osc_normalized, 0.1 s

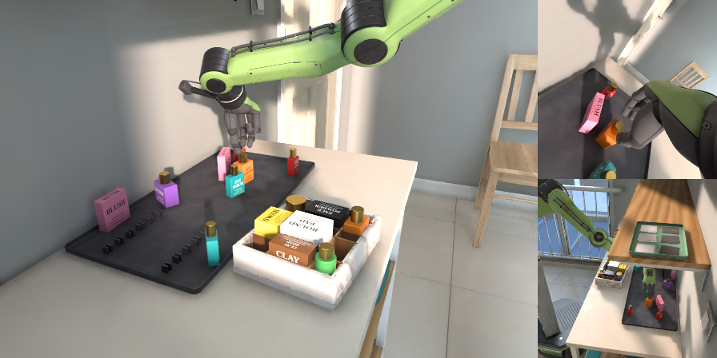R 370 -659 878, -5 -2 -100, -62 -79 4, 32, tips 15 23 125, 23 70 125, 6 70 125, -10 40 66. Base. Camera 571 202 1189, -27 -87 -41, -95 30 -1

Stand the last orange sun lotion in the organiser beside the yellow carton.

[0.001, -0.003, -0.028, 0.000, 0.000, 0.000, 0.34, 0.000, 0.000, 0.000, 0.000, 0.000, 0.000, 0.000, 0.000, 0.000, 0.000, 0.000, 0.000, 0.000, 0.000, 0.000]
